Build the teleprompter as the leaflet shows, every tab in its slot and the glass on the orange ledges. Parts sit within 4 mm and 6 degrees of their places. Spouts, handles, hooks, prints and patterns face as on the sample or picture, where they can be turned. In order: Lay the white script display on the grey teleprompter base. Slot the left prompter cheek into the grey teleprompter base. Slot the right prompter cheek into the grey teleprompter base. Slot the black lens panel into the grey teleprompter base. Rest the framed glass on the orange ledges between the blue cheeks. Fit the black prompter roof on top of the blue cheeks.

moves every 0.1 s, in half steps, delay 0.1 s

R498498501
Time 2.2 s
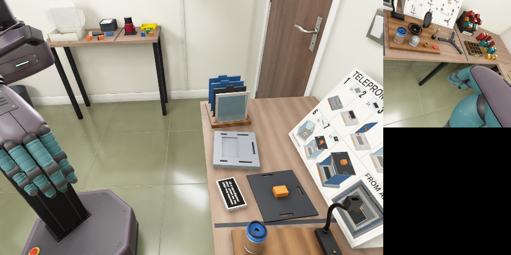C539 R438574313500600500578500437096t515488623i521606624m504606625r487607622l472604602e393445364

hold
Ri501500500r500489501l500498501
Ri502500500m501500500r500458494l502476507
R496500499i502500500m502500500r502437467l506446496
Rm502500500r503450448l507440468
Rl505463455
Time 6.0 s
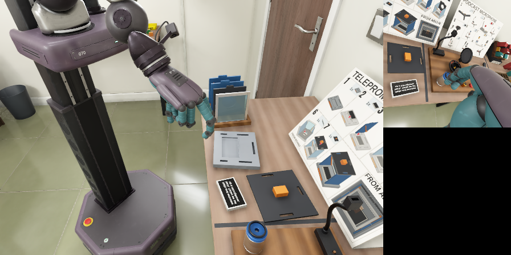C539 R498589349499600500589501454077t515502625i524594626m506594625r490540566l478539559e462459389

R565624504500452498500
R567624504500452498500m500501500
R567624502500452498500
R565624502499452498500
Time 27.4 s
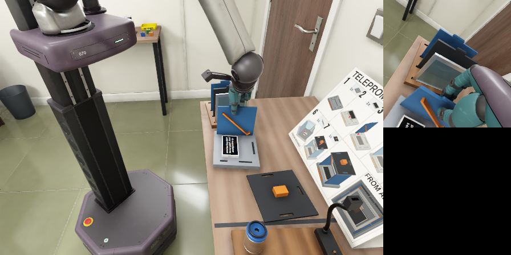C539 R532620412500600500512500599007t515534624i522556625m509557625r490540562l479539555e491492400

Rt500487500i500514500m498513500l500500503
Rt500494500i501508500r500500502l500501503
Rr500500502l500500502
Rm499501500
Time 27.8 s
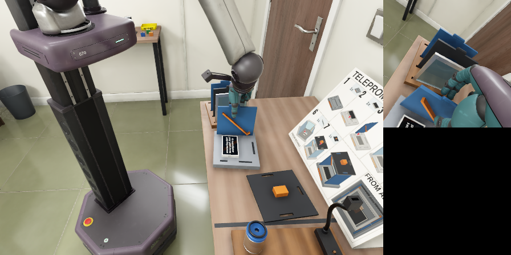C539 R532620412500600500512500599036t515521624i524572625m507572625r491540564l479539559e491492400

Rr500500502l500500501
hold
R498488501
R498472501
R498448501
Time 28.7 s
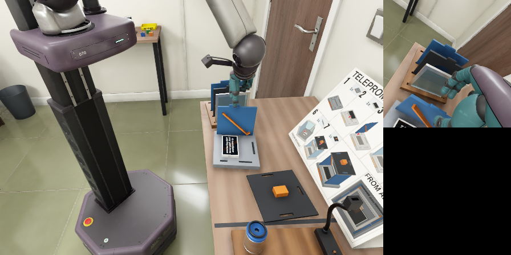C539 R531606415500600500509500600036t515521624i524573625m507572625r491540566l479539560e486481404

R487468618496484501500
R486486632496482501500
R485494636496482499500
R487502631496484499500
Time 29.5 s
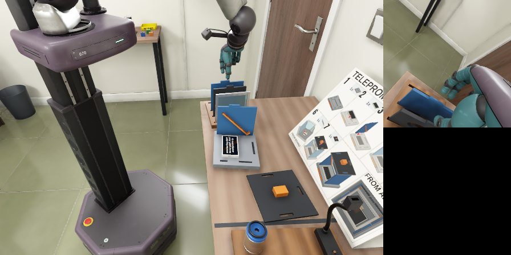C539 R529606454501600495491505599036t515521624i524573625m507572625r491540566l479539560e486479427

R495520511
hold
hold
hold
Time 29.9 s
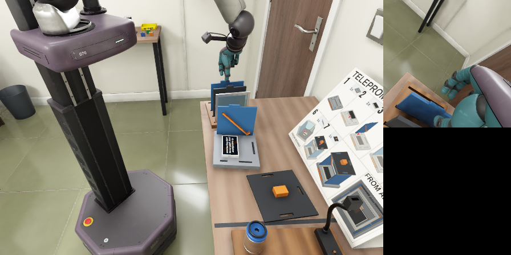C539 R529608456501600495490505599036t515521624i524573625m507572625r491540566l479539560e487481428

hold
R498510500t500505500i500495500m500496501
R498524500
R496540499t500505500i500495500m500495500
R497550497t500504500i500495500m500494500e523540489
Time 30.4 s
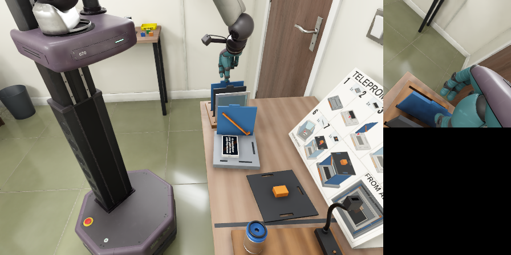C539 R529612456501600495490505599027t515526624i524568625m507568626r491540566l479539560e489484428

R497548497t500504500i500495500m500494500
R499538498t500504500i500495500m500495500
R498522500t500504500i500494500m500494500
Rt500504500i500495500m500494500
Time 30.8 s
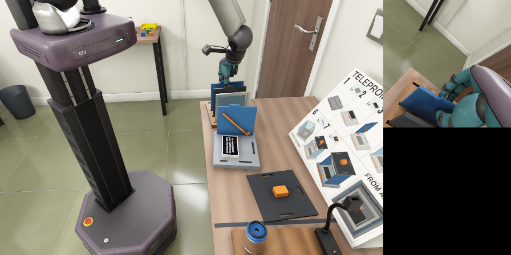C539 R529619455500600495490505599017t515530624i524562626m507562626r491540566l479539560e491488426

Rt500504500i500494500m500494500
Rt500504500i500494500m500494500
Rt500504500i500494500m500494500
Rt500504500i500494500
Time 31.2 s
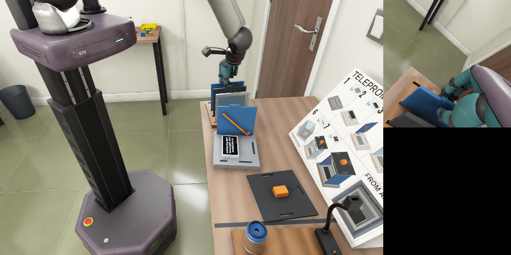C539 R529619455501600495490505599004t515535625i524554626m507554626r491540566l479539560e492490426

R496498499500498500500t500505498i499497498m499497498
Rt501518493i498492496m499492495r500500498l500500498
Rt503529487i496488494m499487492r500500497l501500497
Rt504531485i496486493m499486491
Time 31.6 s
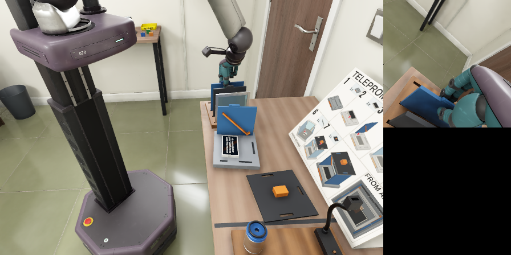C539 R529619455501600495489505599001t515537624i524552625m508552625r491540565l479539558e492490426

Ri496485493m497485492r500500497l501501497
Rr500500497
Rt505530486i499484493l500500498
Rm500484491r499500497l500500498
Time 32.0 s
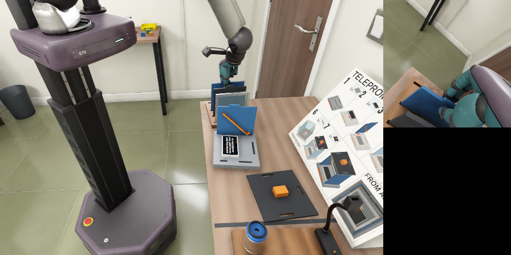C539 R529619455501600495489505599000t514537623i519552625m505552625r491540561l479540555e492490426

Rl501498499
hold
hold
Rm499485491
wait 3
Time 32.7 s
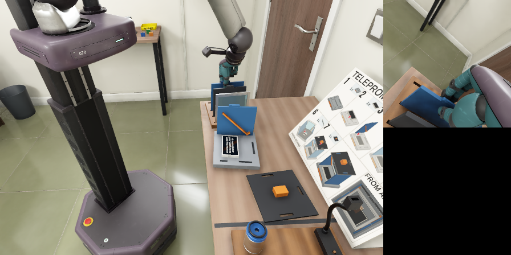C539 R529619455501600495489505599000t514537624i522552625m505552625r490540559l479538554e492490426

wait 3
R498484500
R498468501
R498444501
R498422501
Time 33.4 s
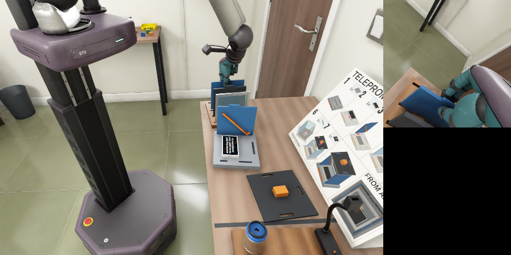C539 R529615455501600495489505599000t515537624i522552625m505552625r490540559l479538554e490486427

R496396499
R496374499
R497362495500502500500e438410501
R497360487500504500500
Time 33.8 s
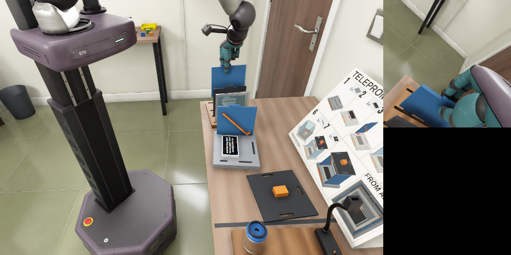C539 R529596455501600495489505599000t515537624i522552625m505552625r490540559l479538554e482473428

R497370460502506500500
R497386429502506500500
R497412396502508500500
R497438378502508500500
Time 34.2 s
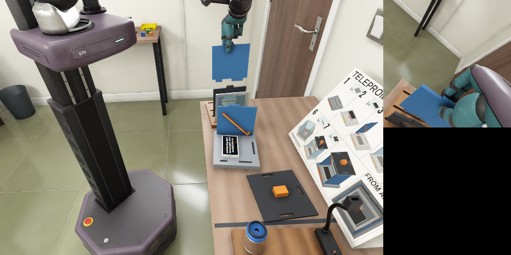C539 R529576445501600496493504600000t515537624i522552625m505552625r490540559l479538554e472461424

R496464365502508500500
R497486359502508500500
R497508359502508500500
R497528361502508500500
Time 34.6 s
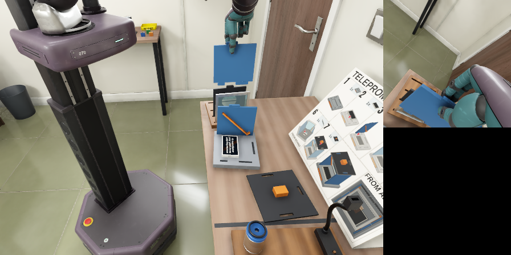C539 R528572425501600497497503600000t515537624i522552625m505552625r490540559l479538554e471459417

R495546367502508500500e532540430
R496562371502508499500
R497574378502508499500
R497584386502508499500
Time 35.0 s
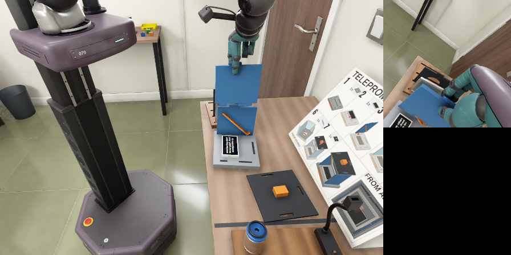C539 R528581403500600499502501600000t515537624i522552625m505552625r490540559l479538554e475465406

R497594396502508500500
R497602404500508498500
R495608420500508498500
R494608439500508498500
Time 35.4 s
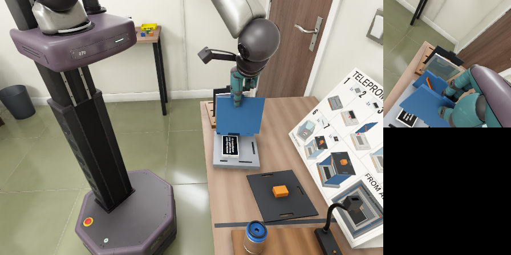C539 R528599384501600500507500600000t515537624i522552625m505552625r490540559l479538554e483482391

R495592462
R497568481500504500500
R498538493
hold
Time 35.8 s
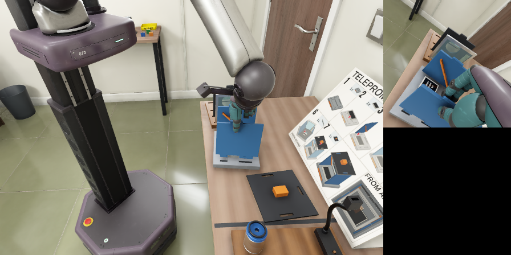C539 R528612379500600501510499600000t515537624i522552625m505552625r490540559l479538554e486491387

R498504500
hold
R498498500500500498500
hold
hold
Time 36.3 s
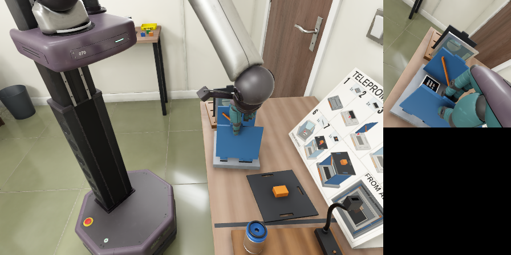C539 R528614379501600500510500599000t515537624i522552625m505552625r490540559l479538554e487493386

hold
R496502499502498500500
R496504499504496499500
R499506498506496499500
R499506498506496499500
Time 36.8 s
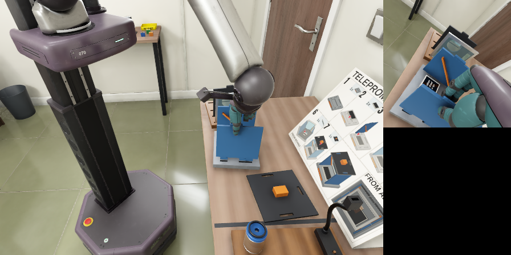C539 R528614379501600502509498600000t515537624i522552625m505552625r490540559l479538554e487494385

R499508498e500520484
R496512499
R498512500
R498512500
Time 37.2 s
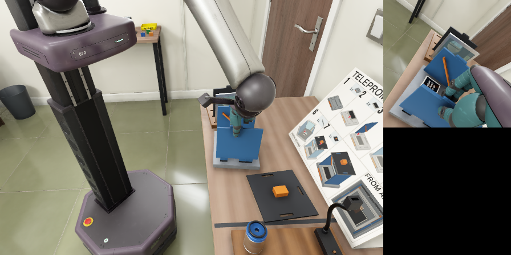C539 R528616379501600504508496600000t515537624i522552625m505552625r490540559l479538554e487497383

R498508500
hold
hold
R496508499
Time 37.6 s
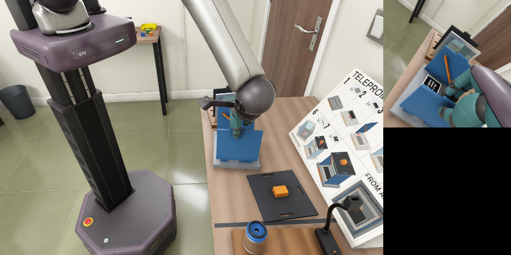C539 R528617379501600504508496600000t515537624i522552625m505552625r490540559l479538554e487498383

R496516499
R496522499
R495528497
R495532497
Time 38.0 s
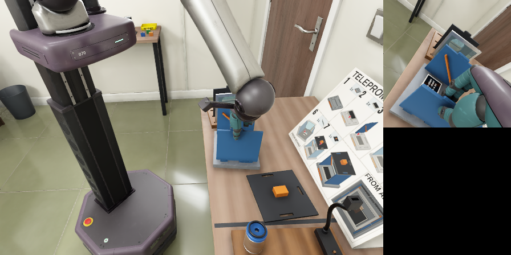C539 R528618379501600505507495600000t515537624i522552625m505552625r490540559l479538554e487499383

R495534497
R494532499
R492526498
R491510502
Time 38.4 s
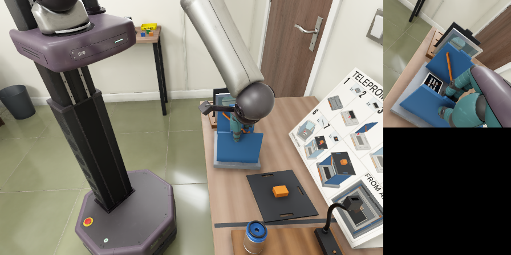C539 R528620378502600505507495600000t514537623i522552625m505552625r490540559l479538554e488501382

R493500502
R493498502
R493498502
hold
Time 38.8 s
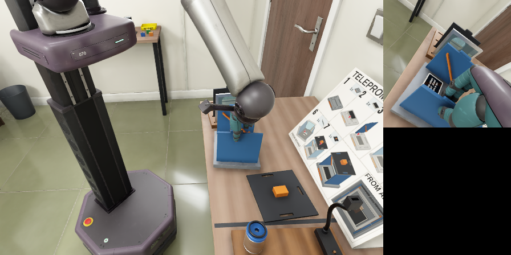C539 R528619378501600504507496600000t515537624i522552625m505552625r490540559l479538554e488500383

hold
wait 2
Rt502516494i499492497m500492496l500500501
Rt499500500i500499500m500499500l500500501
Rt500498500i500502500m500502500l501500500
